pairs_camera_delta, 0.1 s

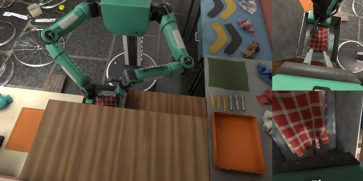R -298 107 1347, -1 59 81, -14 80 -59, 13. L -127 19 1205, -44 44 78, 13 -83 54, 34. Base. Camera 1277, -1 -47 -88

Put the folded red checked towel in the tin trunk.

R: position x=-1 y=+0 z=+0 rotation rx=+0.1 ry=+0.0 rz=+0.0 grip=-7 | L: position x=+0 y=+0 z=+0 | base forward=+0 left=+0 turn_left=+0.0
